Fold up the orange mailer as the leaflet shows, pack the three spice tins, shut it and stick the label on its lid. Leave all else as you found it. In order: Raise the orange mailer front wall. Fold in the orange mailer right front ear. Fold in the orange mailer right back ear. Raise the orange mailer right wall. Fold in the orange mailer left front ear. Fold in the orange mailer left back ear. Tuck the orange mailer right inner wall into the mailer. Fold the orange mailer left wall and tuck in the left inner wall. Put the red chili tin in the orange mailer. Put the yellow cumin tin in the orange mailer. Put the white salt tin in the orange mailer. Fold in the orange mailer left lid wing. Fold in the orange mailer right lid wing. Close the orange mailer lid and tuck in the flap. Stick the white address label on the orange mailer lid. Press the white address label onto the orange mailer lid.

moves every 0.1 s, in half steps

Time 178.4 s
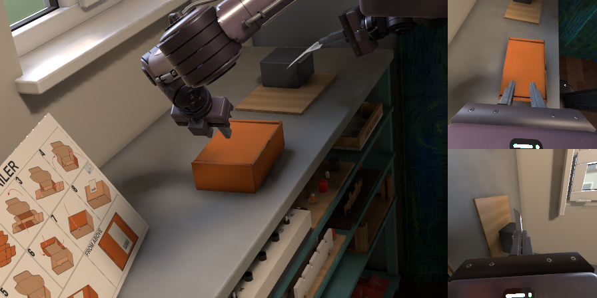C526 R538653693420536548467407515000e632572691 L475664604522577560594500465030e480580496

R432496401495496486500e475556492
R430494403495496488500
R430496403493496488500
R430498403495496488500
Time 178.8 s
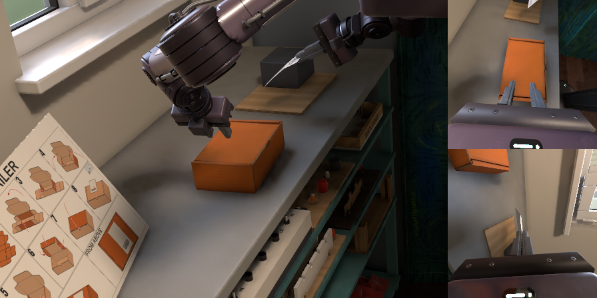C526 R522652671423546544458411518000e626587688 L475664604522577560594500465030e480580496

R428496403495496488500
R428496403493496488500
R430496403495496488500e427588443
R431496405495498488500e415582434
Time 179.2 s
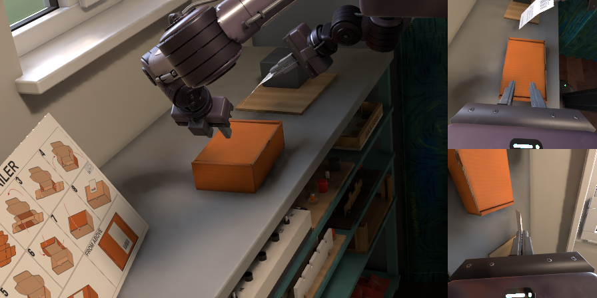C526 R505652650426554540449416520000e613607677 L475664604522577560594500465030e480580496

R433496405495498488500e410572425
R435496407495496488500e410558421
R441496412495496488500
R454494429495498492500e438532426
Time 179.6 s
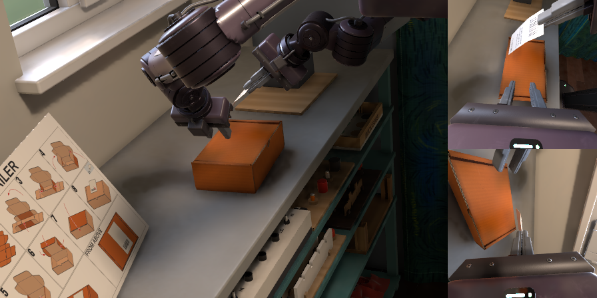C526 R490651630430562536442422522000e593621659 L475664604522577560594500465030e481580496

R470496450496498494500e467524434
R486498475e491516455
R497498492e500508474
R502498500500500500500e501502488
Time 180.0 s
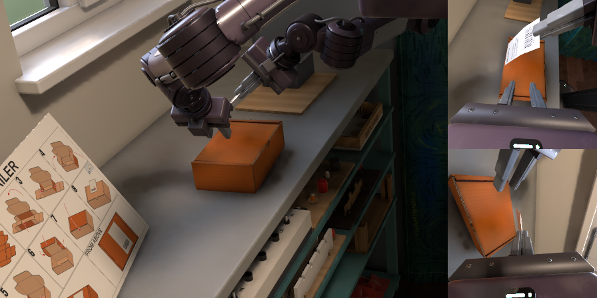C526 R487651625432564535440423523000e590625649 L475664604522577560594500465030e480581496

hold
hold
hold
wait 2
R504498502
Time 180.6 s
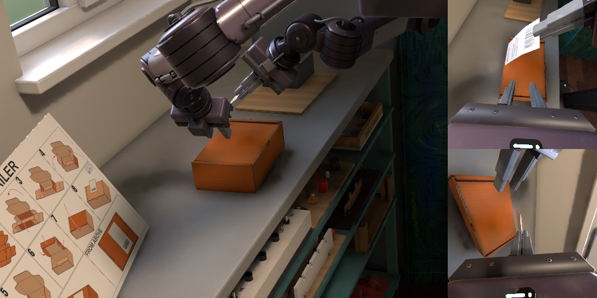C526 R487651625432564535440424523000e590625648 L475664604522577560594500465030e481580496

R506498504
hold
hold
hold
R500512502
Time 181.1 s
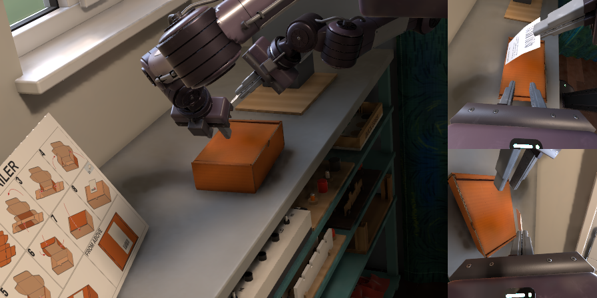C526 R487651625432564535440424523000e590625649 L475664604522577560594500465030e480580496

R498526502
R500526502
R502518502
R506514500
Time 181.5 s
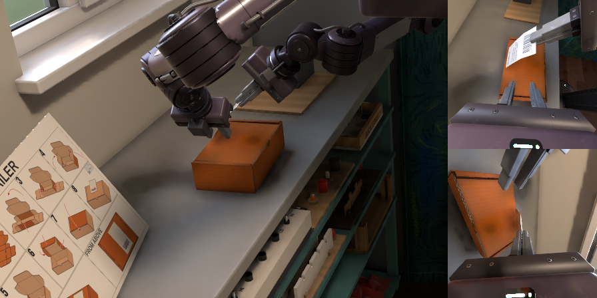C526 R486657626432564535440423523000e592625649 L475664604522577560594500465030e480580496

R510514497
R516518495
R520522494
R524524494
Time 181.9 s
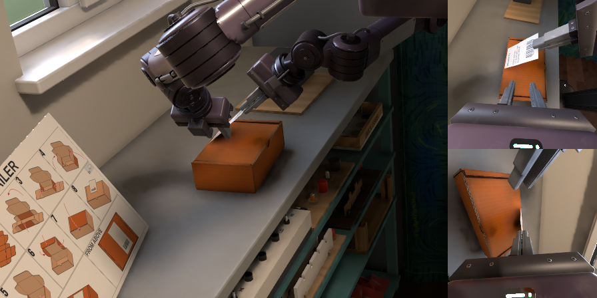C526 R489661624432564535440424523000e595625649 L475664604522577560594500465030e480580496

R524526494 L504500506
R520532494 L507508536
R516534495 L511516567
R512532497 L516524583500500500500
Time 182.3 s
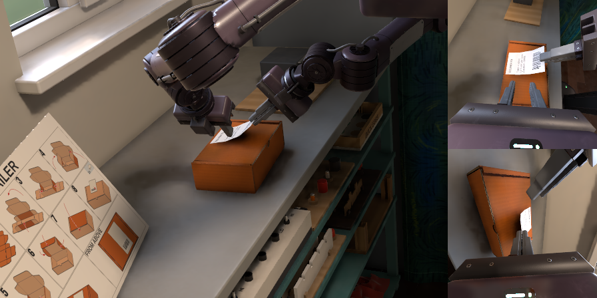C526 R493668623432564535440423523000e598625648 L476666611522577560594500465030e479584503

R508528501 L518528581e490528573
R506520500 L517530561e495522561
R504514500 L511526541e499518544
L509524519
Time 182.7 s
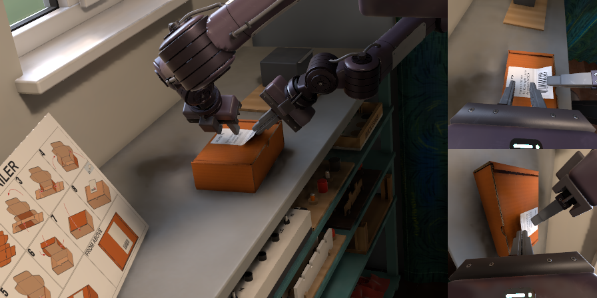C526 R493673623432564535440423523000e599625648 L479673626523577560594500465030e478589516

R504500498 L506522504
L502520500
L502516500
L502514500
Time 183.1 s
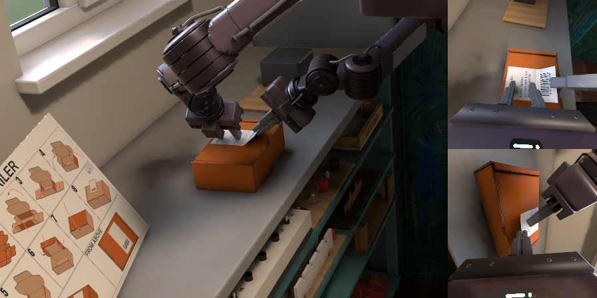C526 R494673623431564535440423522000e599625648 L479676626522576561594501465030e479591518

R502500500
hold
hold
R502500500500500500520
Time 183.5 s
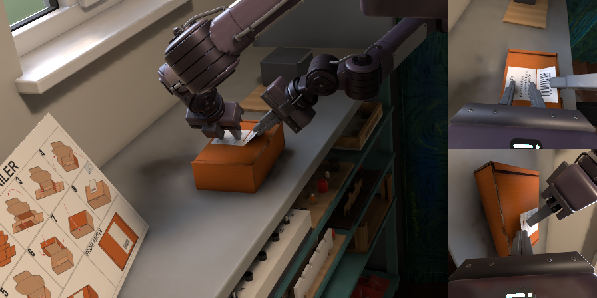C526 R494673623432564535440423523000e599625648 L479676626522576561594501465029e479591518

hold
hold
hold
R502498500
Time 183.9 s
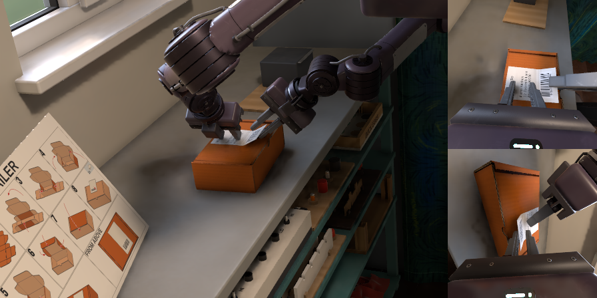C526 R493674623431564535440423523019e599625648 L479676626522576561594501465029e479591518

hold
hold
hold
R502500502
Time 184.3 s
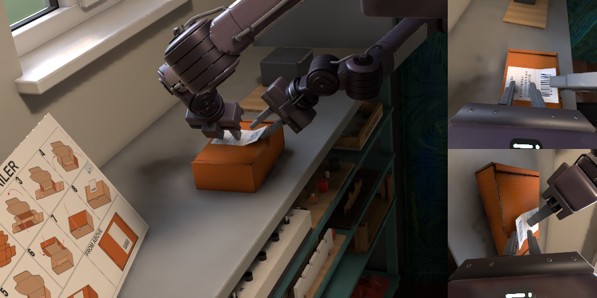C526 R494673623431564535440423523020e599625648 L479676626522576561594501465029e479591518

R502498502
R506496500
R512492497
R520488496
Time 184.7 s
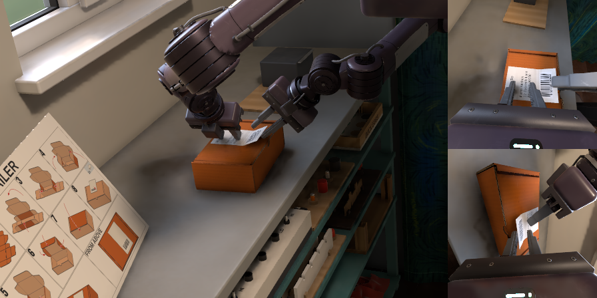C526 R495673622432564535440423523020e600625648 L479676626522576561594501465029e479591518

R526480494
R528476498
R530478528498498500500e525484542
R533480564496496500500 L504510500
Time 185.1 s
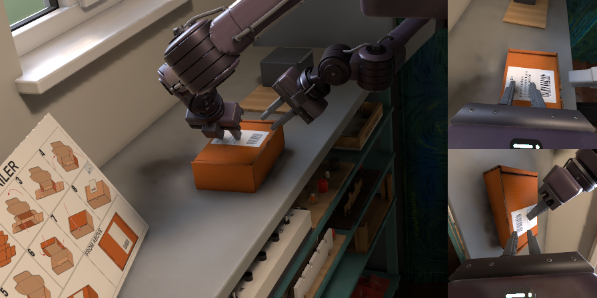C526 R501668623431564534440424523020e604624652 L479676626522576561594501465029e479591518

R534480584494494502500 L504502500
R539480587494494502500 L506492498
R536480577496494502500 L514482495
R531482560496494502500 L523476490
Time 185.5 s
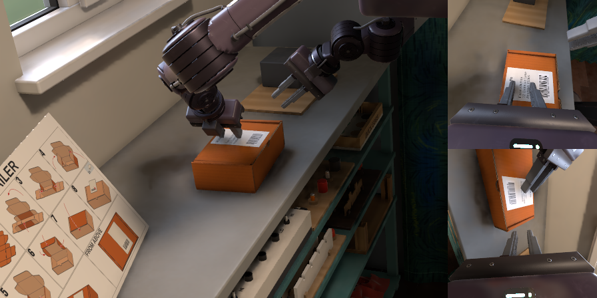C526 R509664642429565529440424523020e617611671 L480674626522577560594500465030e478590517

R521490533 L535484483
L543496481
L535508485
L523516490
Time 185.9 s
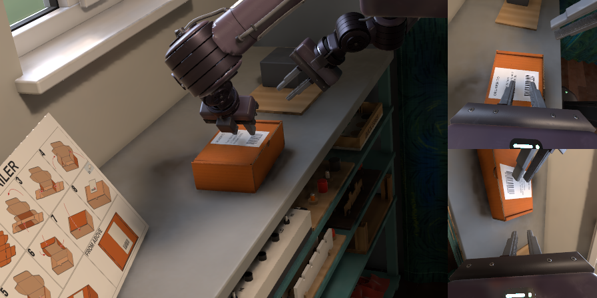C526 R511663646428564527440424523020e621605676 L488673623522577560594500465030e480591512

L514520495
L506518498
L502516498
L504514498
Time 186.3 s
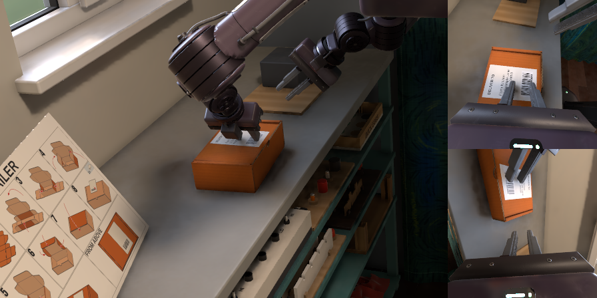C526 R511663646428564527440424523020e621605676 L489676623522576561594501465030e481592512

L504516498
L502514498
L504502496
L504492496
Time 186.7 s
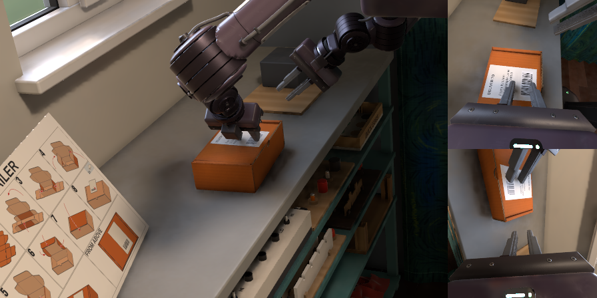C526 R511663646428564527440424523020e621605675 L489676623522576561594501465030e481592512

L502490498
hold
hold
hold
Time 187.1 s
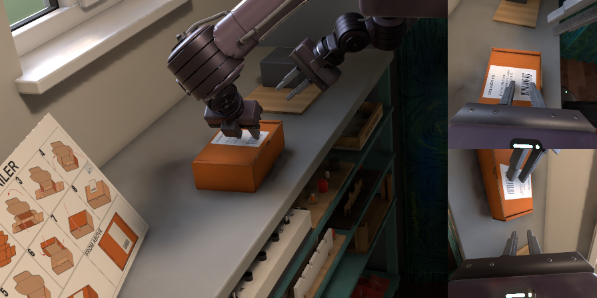C526 R511663646428564527440424523020e621605676 L489675623522577560594500465030e480592512

L502498498
hold
R498500500
hold
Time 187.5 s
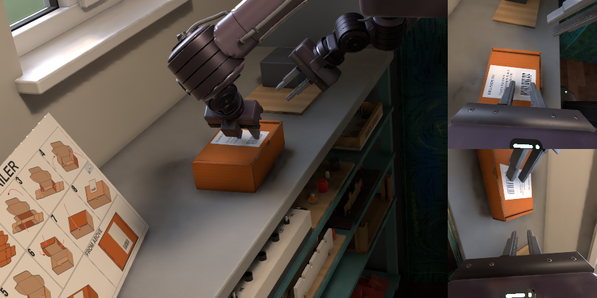C526 R511663646428564527440424523020e621605675 L489675623522577560594500465030e480592512

R500500498
hold
hold
R502498498500500500540 L496480472500500500540
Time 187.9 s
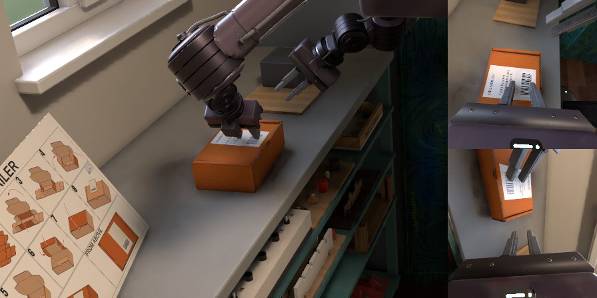C526 R511663646428565527440424523020e621606675 L489675622522577560594500465030e480592512

R502498498500500500540 L490462445e496466448
R502498496500500500540 L484448427e501456434
R502498496500500500540 L484444417e508450427
R502500498500500500540 L484446419
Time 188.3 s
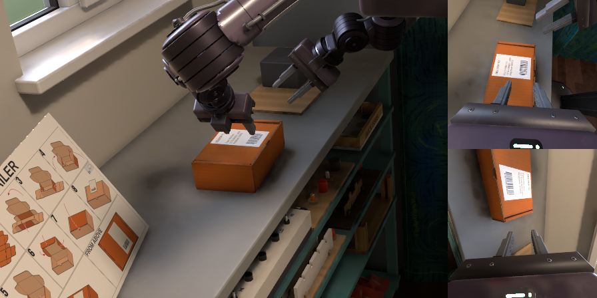C526 R510663646429565527440424523044e621605675 L485663605522577560594500465053e481582497

R502500500500500500533 L486450427
L490458443
L493470458
L496484478
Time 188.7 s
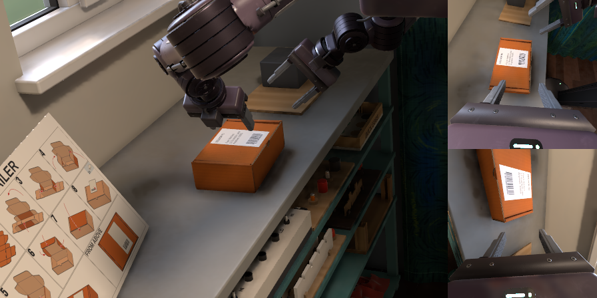C526 R510663646429565527440424523070e621605675 L482655593522577560594500465070e485574485

hold
L502500500
hold
hold
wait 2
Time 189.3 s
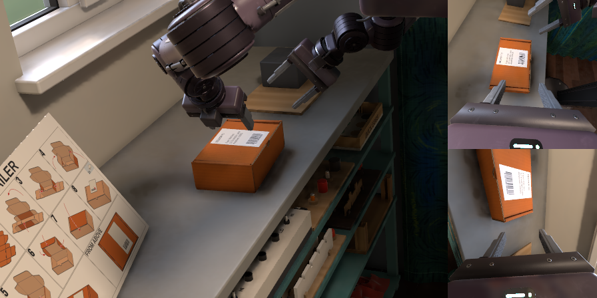C526 R510663646429565527440424523070e621605675 L482655593522577560594500465070e485573484

hold
R506498498
hold
hold
hold
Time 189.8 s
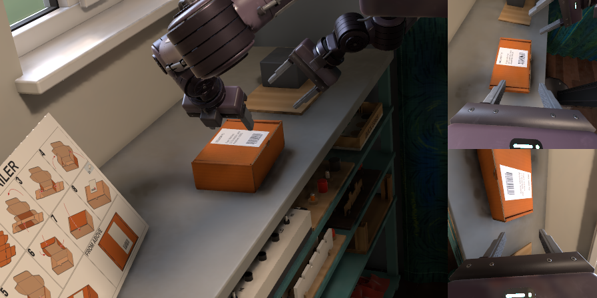C526 R511663646429565527440424523070e621605675 L482655593522577560594500465070e485573484

hold
hold
hold
hold
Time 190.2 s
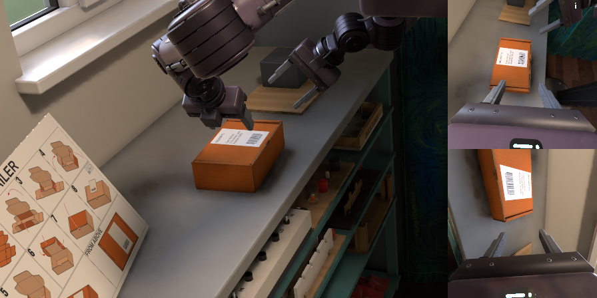C526 R511663646429565527440424523070e621605675 L482655593522577560594500465070e485573484

hold
hold
